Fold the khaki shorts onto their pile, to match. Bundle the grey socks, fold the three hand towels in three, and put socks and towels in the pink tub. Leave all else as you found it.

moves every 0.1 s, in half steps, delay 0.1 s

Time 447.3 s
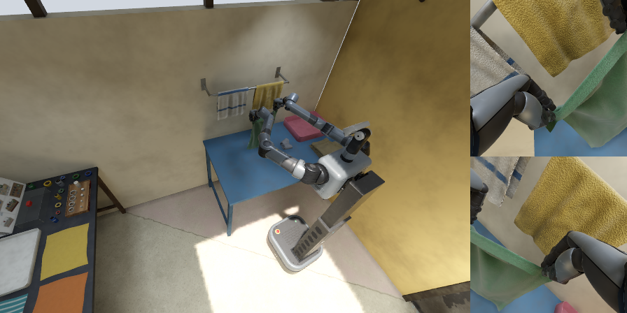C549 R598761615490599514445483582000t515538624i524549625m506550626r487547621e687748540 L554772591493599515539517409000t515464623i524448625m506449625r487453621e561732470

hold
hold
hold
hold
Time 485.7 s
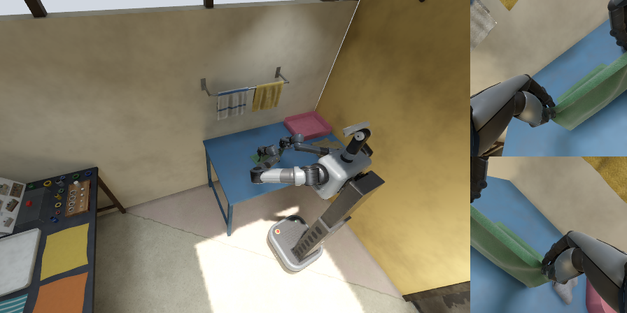C549 R621826567496600506444493582000t518540623i524557624m506557625r487549621e723790517 L575826541497600506544507411000t518460623i524443625m506443624r487449621e549755437

hold
R500498500
Re502506503 L500498500e498504501
Re503512505 Le497508499
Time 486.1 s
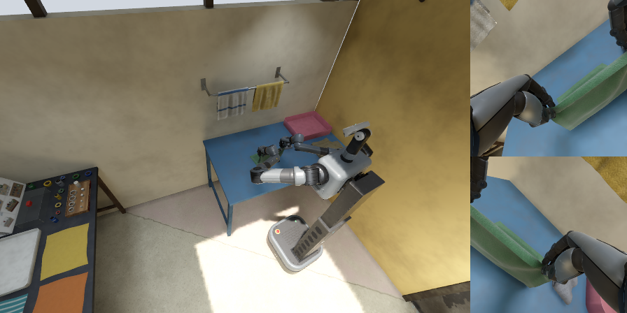C549 R621826567496600506444493582000t518540623i524557624m506557625r487549621e723790517 L575826541497600506544507411000t518460623i524443625m506443624r487449621e549755437

Re502518506 Le494510499
Re500522507 Le494512499
Re500526507 Le494514499
Re498528508 Le494516499
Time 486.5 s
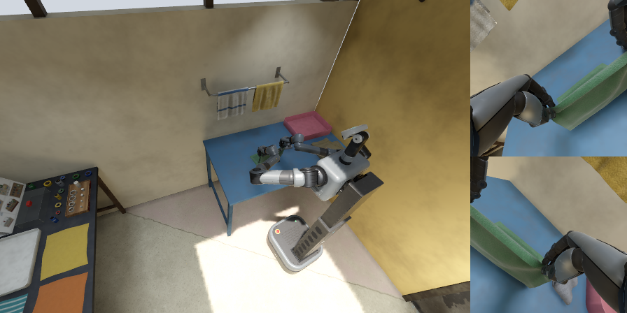C549 R621826567496600506444493582000t518540623i524557624m506557625r487549621e723794518 L575826541497600506544507411000t518460623i524443625m506443624r487449621e548758436

R499496498e497530509 L499498498e493518497
Re498532511 Le494520499
R500498500e498532511 Le494520499
Re498532511 L500498500498500501500e494520499
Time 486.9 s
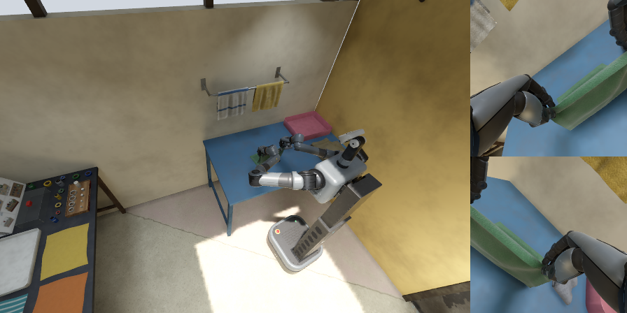C549 R621826567496600506444493582000t518540623i524557624m506557625r487549621e722800520 L575826541497600506544507411000t518460623i524443625m506443624r487449621e547762436

Re495532510 Le496520501
Re495530510 L500500500e494520499
Re495528510 Le496518498
Re495526510 Le496516498
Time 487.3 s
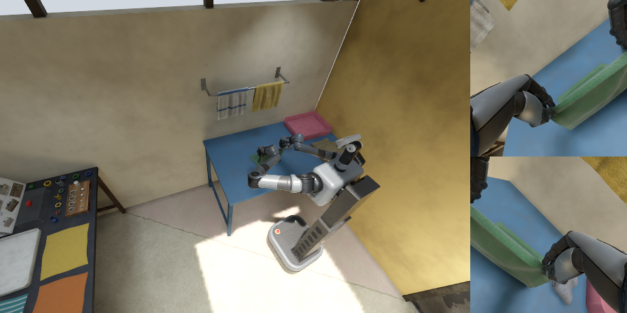C549 R621826567496600506444493582000t518540623i524557624m506557625r487549621e721807522 L575826541497600506545507411000t518460623i524443625m506443624r487449621e546766436

Re495522508 Le497514499
Re497518507 Le499512498
R500502500e498514504 L502500499e499508498
Re499510503 Le499506498
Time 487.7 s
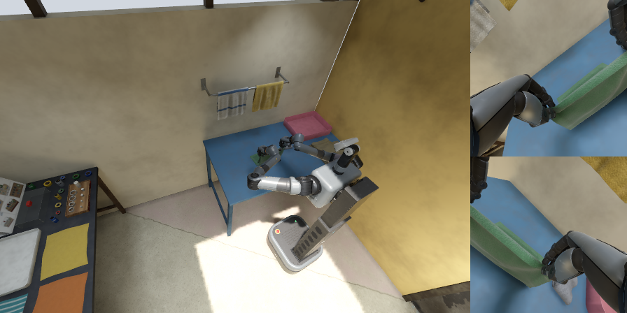C549 R621826567496600506444493582000t518540623i524557624m506557625r487549621e720812524 L575826541497600506545507411000t518460623i524443625m506443624r487449621e545769435

R499500498
hold
hold
L500502500
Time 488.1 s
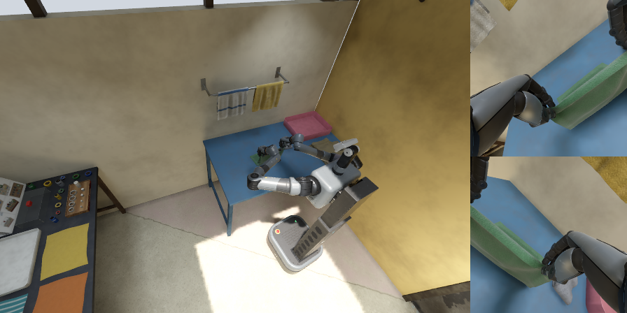C549 R621826567496600506444493582000t518540623i524557624m506557625r487549621e719813525 L575826541497600506545507411000t518460623i524443625m506443624r487449621e545770435

hold
hold
hold
hold
hold
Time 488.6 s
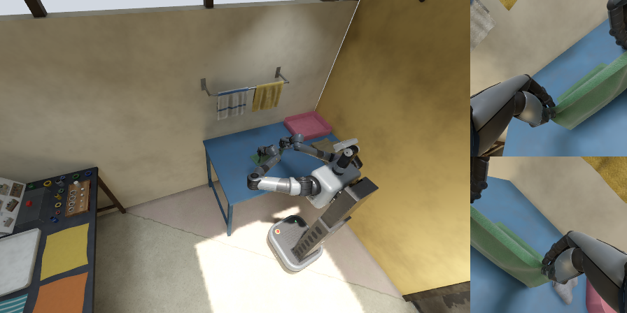C549 R621826567496600506444493582000t518540623i524557624m506557625r487549621e719813525 L575826541497600506545507411000t518460623i524443625m506443624r487449621e545770435

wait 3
R502500499
R505506492 L503506493
R508514487 L507514488
R509522485501498502500 L508522487
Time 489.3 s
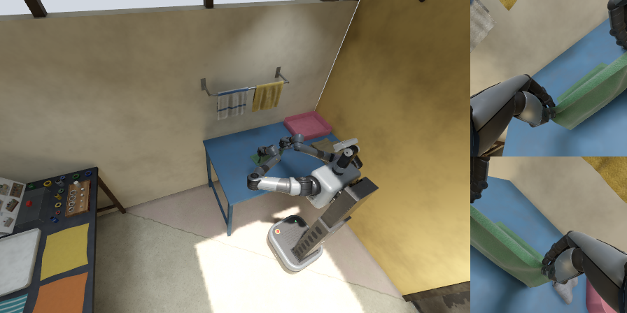C549 R621827567496600506444493582000t518540623i524557624m506557625r487549621e720813524 L576827540497600506545507411000t518460623i524443625m506443624r487449621e545770435

R507526488 L508526490502500499500
R502526496 L502528499
R497524507 L495526508
R490518518497500499500 L490516518
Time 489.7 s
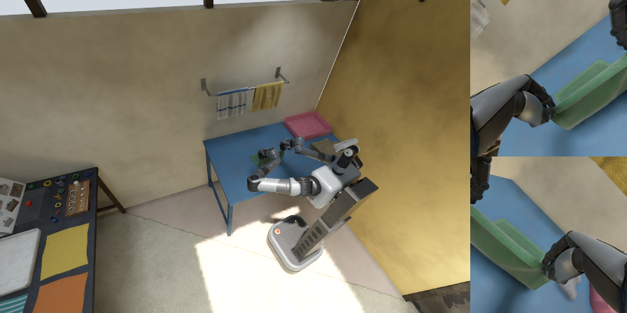C549 R623832564496600506443492582000t518540623i524557624m506557625r487549621e723816522 L577832539497600506545507411000t518460623i524443625m506443624r487449621e546773434

R486510526 L486510523
R484504530 L485506529497500499500
R485504529499500498500 L484502530
R485502529497500499500 L485502531499500498500
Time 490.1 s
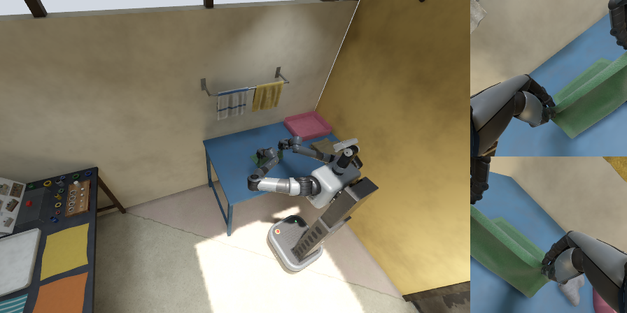C549 R620835569496600505443494582000t518540623i524557624m506557625r487549621e720815523 L574835543497600505545506411000t518460623i524443625m506443624r487449621e547775437

R484504530497500499500 L484504530497500499500e505496523
R484504530496500498500 L485504529497500499500e505494523
R485506529 L485506529496500498500
R486508526499500498500 L487508528
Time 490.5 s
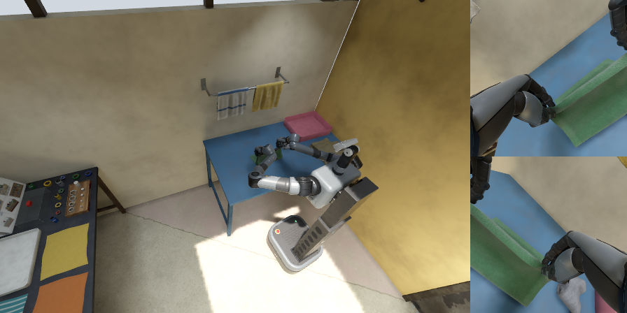C549 R616836576498600502443497582000t518540623i524556624m506557625r487549621e715812526 L571836550498600503545504411000t518460623i524443625m506443624r487449621e548775443

R486510526498500497500 L484508527497500499500
R486512526496500498500 L486512526496500498500m500511495
R486514526496500498500 L486514526496500498500
R488516525496500498500 L488516525497500499500
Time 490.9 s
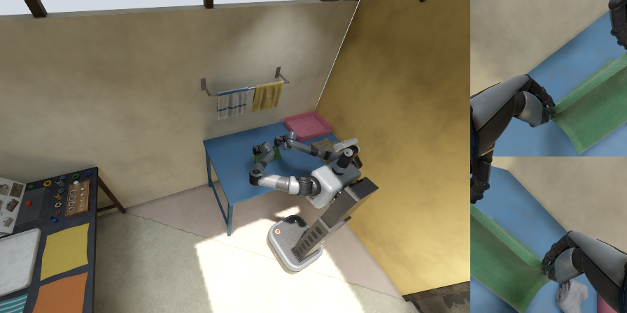C549 R613838582500600500443500582000t518540623i524556624m506556625r487549621e710810528 L567838556500600500545500411000t518460623i524443624m506444624r487449621e550776448

R488518522 L488518522497500499500
R490516518497500499500 L489516517496500498500
R493512512 L493512512
R497506507m500485493 L497506507
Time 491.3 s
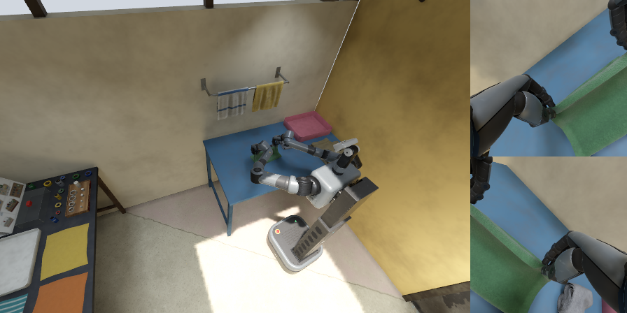C549 R610842586501600497443503582000t518540623i524556624m506556625r487549621e705808529 L565842561501600497545497411000t518460623i524443624m506444624r487449621e552777453

hold
hold
R502498499
hold
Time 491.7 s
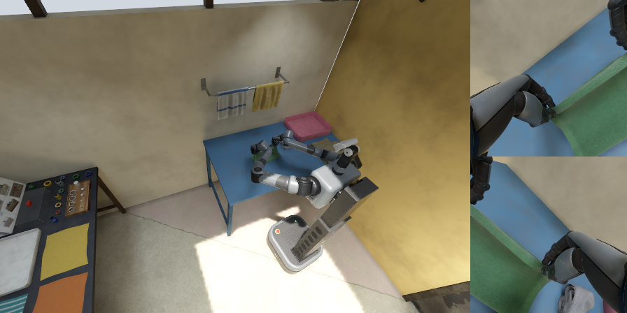C549 R610843587501600497443503582000t518540623i524556624m506556625r487549621e704808529 L564843562502600497545497411000t518460623i524443624m506444624r487449621e553778454

hold
R498504504499500498500 L498504504
R495510510 L494510509497500499500
R491516515496500498500 L491518515496500498500
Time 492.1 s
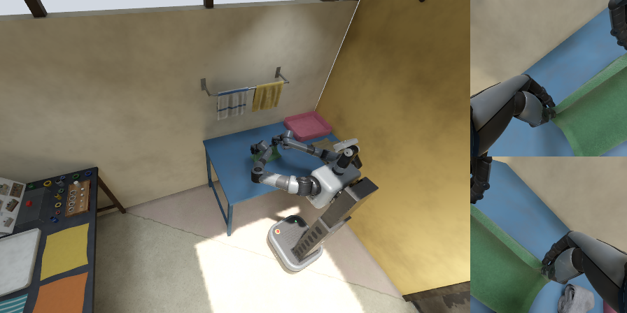C549 R610843588502600497443504582000t518540623i524556624m506556625r487549621e704808529 L564843562502600497545497411000t518460623i524443624m506444624r487449621e553778454

R489522519495500496500 L490522521496500498500
R488524522496500498500 L488524522496500498500
R490524521496500498500 L490524521496500498500
R491524515496500498500 L490524518496500498500
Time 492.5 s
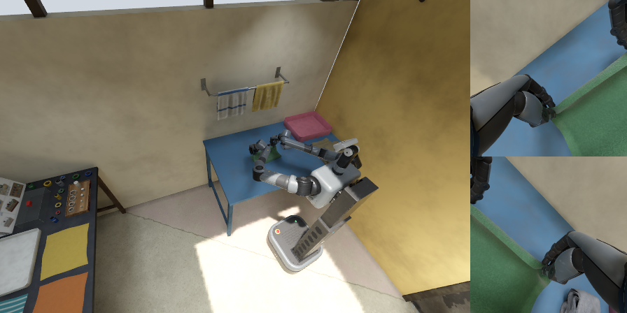C549 R607848592504600493443508582000t518540623i524556624m506556625r487549621e699805530 L561848566504600493545493411000t517460623i524443624m506444624r487449621e556780458

R491524515496500498500 L492524517494502499500
R491528515496500498500 L493526514494500499500
R491528515496500498500 L493528514496500498500
R493528514495500496500 L493528514496500498500
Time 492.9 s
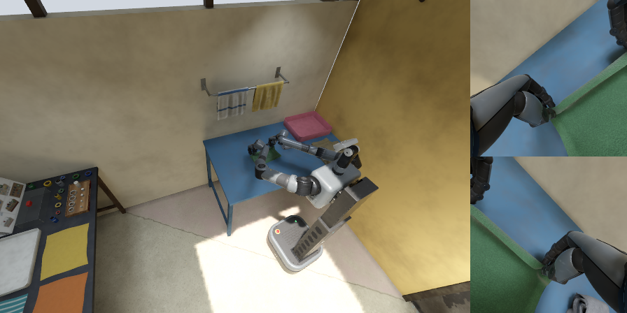C549 R605854596506599490443512582000t518540623i524556624m506556625r487549621e693803530 L560854570505599489545488411000t517460623i524443624m506444624r487449621e561782464

R493528512 L493528514496500498500
R494522509497500499500 L495522510
R497516507 L497516507497500499500e515500512
R499508503499500498500 Le508498509
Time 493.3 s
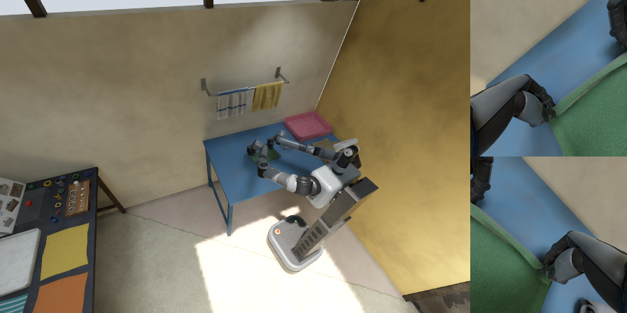C549 R604860598508599487444515581000t518540623i524556624m506556625r487549621e686800530 L559860572507599487544485412000t517460623i524443624m506444624r487449621e566784469

L498502501
hold
hold
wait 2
R499500503504500502500t505537479i498478490 L498500501503500501500
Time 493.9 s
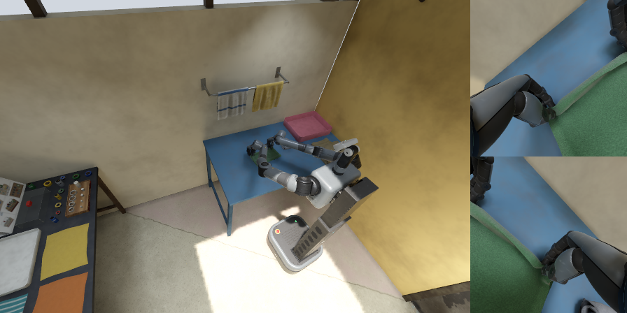C549 R604860598509599487444516581000t518540623i524556624m506556625r487549621e685799529 L558860573507599486544485412000t517460623i524443624m506444624r487449621e567784470

R498500504505500504500t503525488i499487494m500493496r499507501 L498500504507500503500t503475487i499514494m500504497r499494501
R498500504505500504500t500500498i501505499m500508499r499515501 L498500504508500505500t500501498i500496499m500491500r499488501
R497498507507500503500t499481500i502517500m500513499r498523500 L498500504507500503500t499520500i502483500m500485500r498477501
R497498507508500505500t499477501i502519501m500515499 L496498505507500503500t500523501i502481501m500483501r498482500
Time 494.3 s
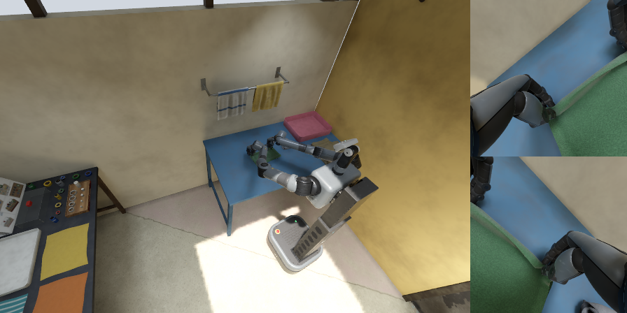C549 R603860599506599490443512582002t518540623i524557624m506558625r487555621e686800529 L558860573505599490545489411001t517460623i524443624m506442624r487444621e566785469

R496498505506500506500t499476501i501515501m500514500r499512499 L497498507507500503500t500524501i502484501m500487501
R498500504506500506500t499490500i501506500m500508500 L499498506507500503500t500510500i501494500m500494500r500495499
R498498504508500505500t500498500i500501500m500503500 L498498504508500505500t500501500i500499500m500499500
R498498504507500503500i500499500 L497498502508500505500i500502500
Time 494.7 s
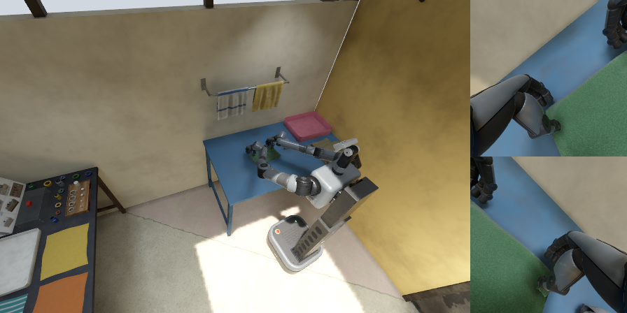C549 R603860600503600495443506582043t517517623i526576625m506575624r485574621e688802529 L557860575503600495545494411044t517484623i526423625m506424624r485426621e566785468

R498498504505500504500 L498500504507500503500
R497500507506500506500t500501500 L499500506507500503500i500501500
R497500507508500505500 L499498506507500503500
R499498506507500503500 L499498506507500503500
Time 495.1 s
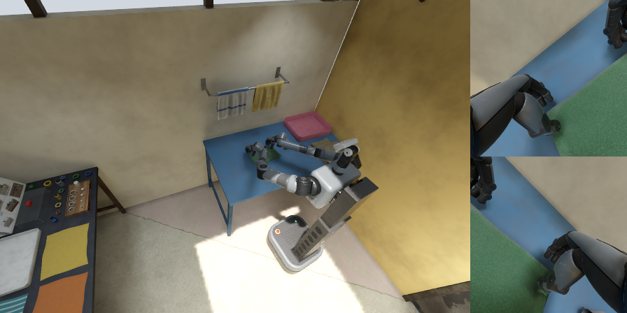C549 R602860602499600500443500582041t517518623i526575625m506576624r485575621e689803529 L556860576500600500545500411040t517482624i526425625m506425624r485425621e565786467

R498498504505500504500 L498498504507500503500
R498500504506500506500 L498498504508500505500
R499500506508500505500 L496498505508500505500
R499498506507500503500 L496500505507500503500
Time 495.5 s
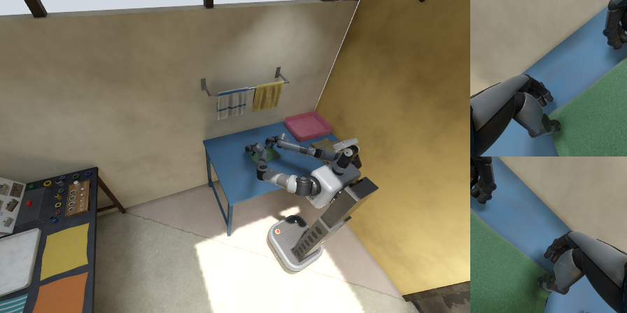C549 R601860603496600504443494582041t517518623i526575625m506576624r485575621e690804528 L556859577497600505545506411040t517482624i526425625m506425624r485425621e565788466

R498498504505500504500 L496500505507500503500
L499500503
R500500500501500502500
hold
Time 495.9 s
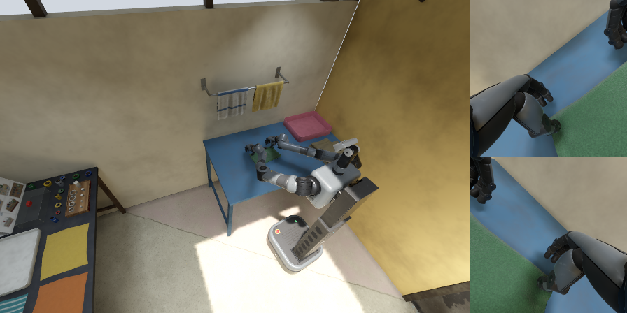C549 R601859604494599508443490582041t517518623i526575625m506576624r485575621e691805528 L555859578495599509545511411040t517482624i526425625m506425624r485425621e565789465

hold
R501480502504500502500e512498507 L500482500504500502500e490488495
R499462503508500505500e521498510 L498462501507500503500
R500456500508500505500 L498454501509500503500
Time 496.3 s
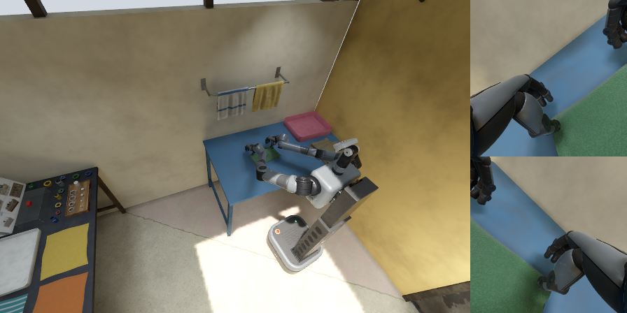C549 R601856604492599510443487581041t517518623i526575625m506576624r485575621e692805528 L555857579494599511544513411040t517482624i526425625m506425624r485425621e564788464

R500460500508500505500 L500458500508500505500
R501474502 L497476499504500502500
L498492501
hold
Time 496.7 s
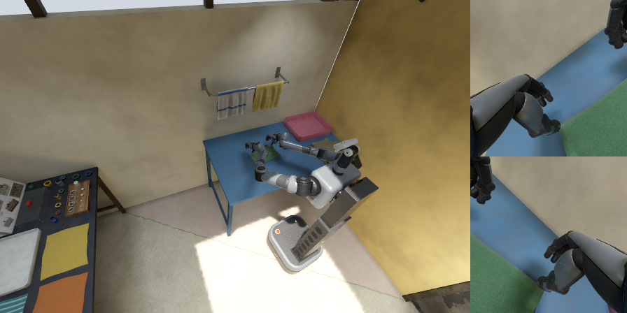C549 R601850605490598514444482581041t517518623i526575625m506576624r485575621e696805529 L555850579492598516544518412040t517482624i526425625m506425624r485425621e561786462

hold
R499500498
hold
hold
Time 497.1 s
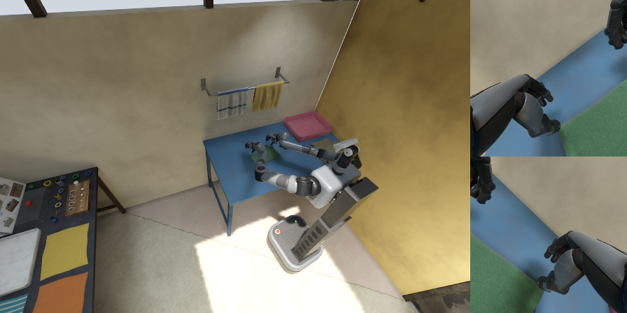C549 R601850605490598514444482581041t517518623i526575625m506576624r485575621e696805529 L555850579492598516544517412040t517482624i526425625m506425624r485425621e561786462

R497500499
hold
hold
hold
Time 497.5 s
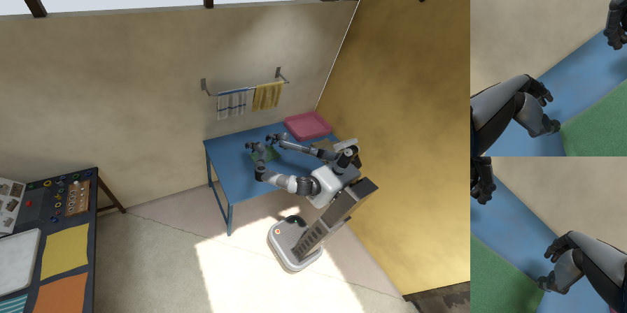C549 R600850604490598514444482581041t517518623i526575625m506576624r485575621e695805529 L555850579492598516544517412040t517482624i526425625m506425624r485425621e561786462

R502480499505502504500 L496480498507500503500
R503460498512502507500 L493460497513500506500
R505438497519502511500 L487438494520500509500
R503422498524504515500 L482422495525502512500
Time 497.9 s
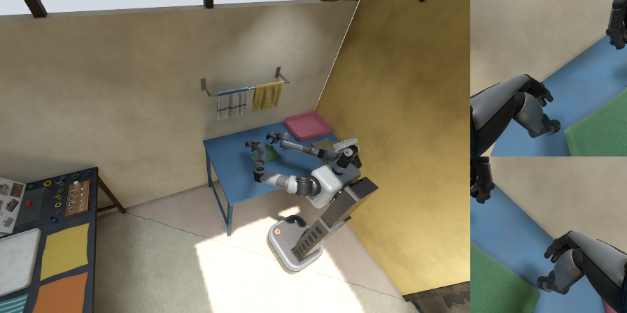C549 R600844604486597520445476580041t517518623i526575625m506575624r485575621e698806529 L554844579489597522543525413040t517482624i526425625m506425624r485425621e559785459

R503416498524504515500 L480416499528502513500e476490468
R503416501524504515500 L479418501528502513500e480490470
R501422502525504517500 L478420503528502513500e485496474
R501422502527504516500 L479422504528500513500
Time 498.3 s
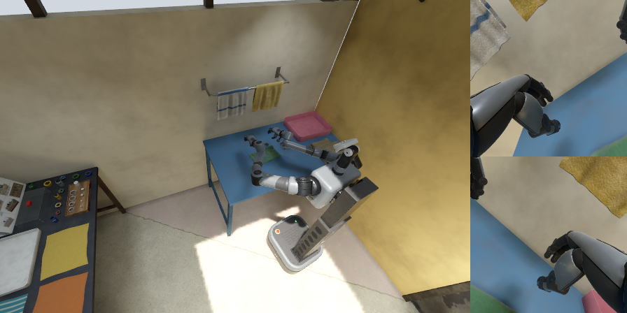C549 R601825605475589538452454575041t517518623i526575625m506575624r485575621e704808529 L549825579480589542538546420040t517482624i526425625m506425624r485425621e554783452

R501422502527504516500 L479424504528500513500
R499424503527504516500e507502500 L479424504528502513500
R498426508526502514500 L477424508527502511500
R496426512526502514500 L475424514528502510500e501508494
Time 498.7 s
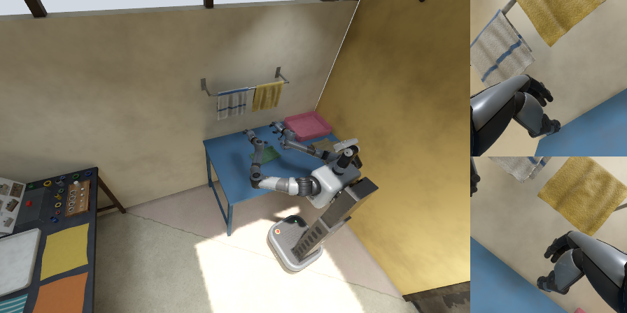C549 R600808606467576556461435565041t517518623i526575625m506575624r485575621e706810528 L544808581472576559532565431040t517482624i526425625m506425624r485425621e552784447

R495426515527502516500 L476426518529502512500e507512503
R494428516527502516500 L476428518529502512500e511518510
R493428519527504516500 L474428519529502512500e514520515
R494430520527504516500 L474430522528502513500e517518522
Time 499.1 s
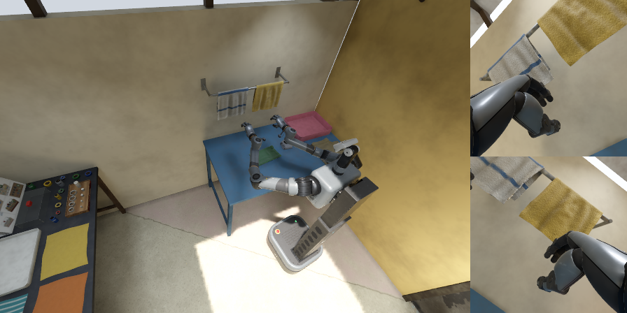C549 R599791610460559570471419551041t517518623i526575625m506575624r485575621e704809528 L538790585467559574525581447040t517482624i526425625m506425624r485425621e553787448

R494432523526502514500 L473432525528502513500e521514529
R493434526526502514500 L473434525528500513500e519504533
R493446522522502512500 L478448521523500509500
R495462515515500509500 L485464517516502506500
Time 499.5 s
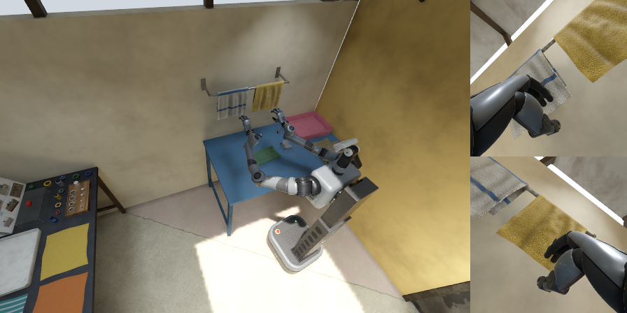C549 R597776616456540581481408535041t517518623i526575625m506575624r485575621e700805530 L532775591463539584516592464040t517482624i526425625m506425624r485425621e557789454

R497478507508500505500 L494480509508502505500
hold
hold
hold
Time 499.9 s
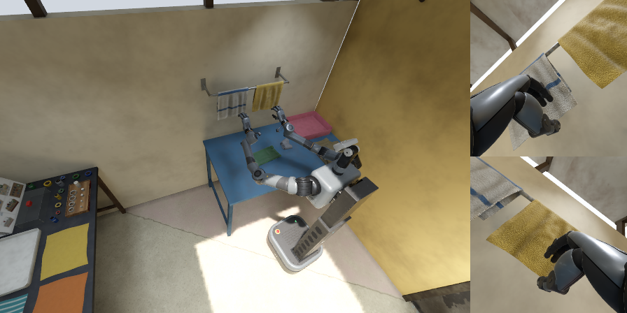C549 R596771617455534582484406530041t517518623i526575625m506575624r485575621e699803532 L531772593463534586513594468040t517482624i526425625m506425624r485425621e558786457

hold
hold
R501500502
R503500501
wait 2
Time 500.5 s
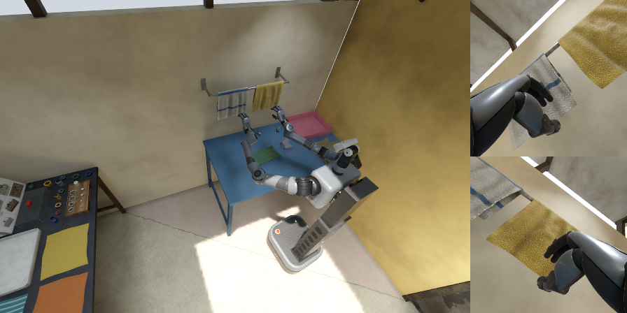C549 R597772617455534582484406530041t517518623i526575625m506575624r485575621e699803532 L531772593463534586514594468040t517482624i526425625m506425624r485425621e558786457

hold
R493500519 L492498517
R489500534 L487498532
R490500525 L491500527
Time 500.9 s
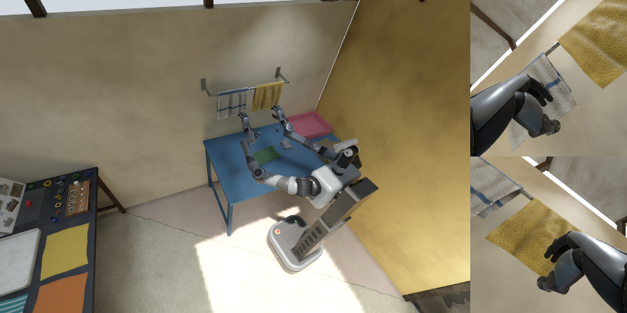C549 R596771620455534583484406530041t517518623i526575625m506575624r485575621e698802532 L530771595463534586514594469040t517482624i526425625m506425624r485425621e558785458

L498502511500500500500
hold
R502496496
R502498499
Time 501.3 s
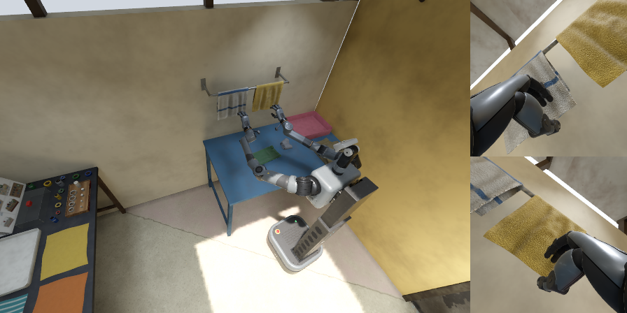C549 R595772622455534582484406530041t517518623i526575625m506575624r485575621e696800533 L529771598463534586513594469040t517482624i526425625m506425624r485425621e559782462

L500502500
R499502503
R498500501
hold
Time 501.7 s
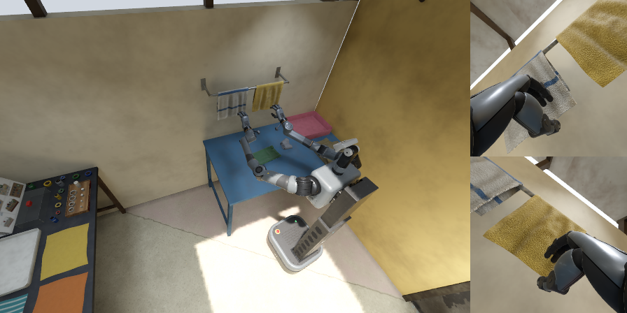C549 R595772622455535582484406530041t517518623i526575625m506575624r485575621e696800533 L529772598463534586514594469040t517482624i526425625m506425624r485425621e559783461

hold
hold
hold
R498500508 L497500509
R495500515 L495500515
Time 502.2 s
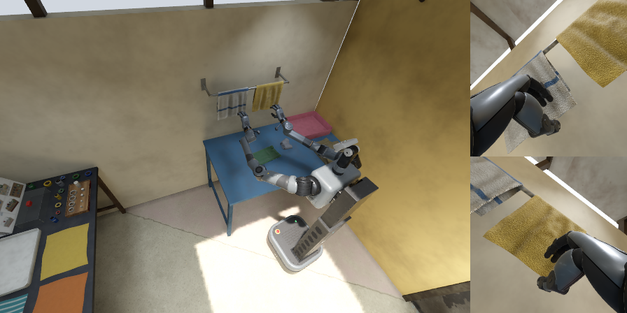C549 R595772622455534582484406530041t517518623i526575625m506575624r485575621e696800533 L529772598463534586513594469040t517482624i526425625m506425624r485425621e559783461

L498498511
hold
R500498500
hold
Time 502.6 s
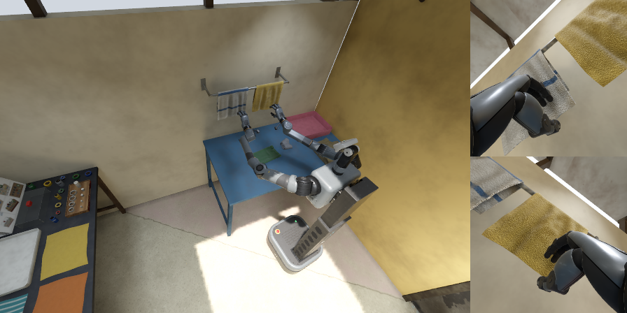C549 R594772624455535582484406530041t517518623i526575625m506575624r485575621e695798534 L528772600463534586513594469040t517482624i526425625m506425624r485425621e560781464

L499500498
hold
R501500502 L499500503
R498500508 L498500508
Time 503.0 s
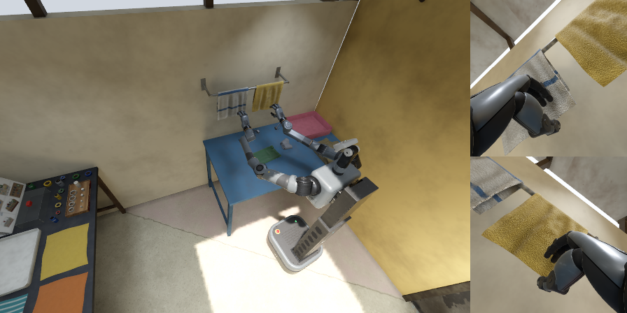C549 R594772624455534582484406530041t517518623i526575625m506575624r485575621e695798534 L528772600463534586513594469040t517482624i526425625m506425624r485425621e560781464

R497500514 L496498512
R497500509 L497498509
hold
hold
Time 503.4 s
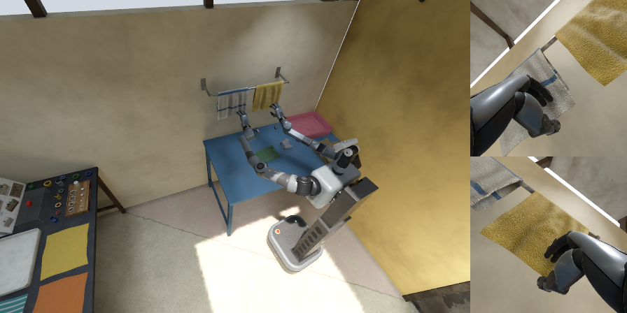C549 R593772626455534583484406530041t517518623i526575625m506575624r485575621e694796535 L527772602463534586513594469040t517482624i526425625m506425624r485425621e561779466

L500498500
hold
hold
R497500509 L498502508
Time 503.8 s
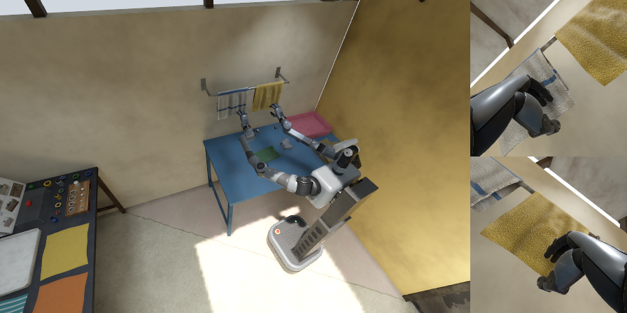C549 R593772626455534582484406530041t517518623i526575625m506575624r485575621e694796535 L527771602463534586513594469040t517482624i526425625m506425624r485425621e561778466

R495500515 L494500513
R498500511 L495498510
hold
R500498500
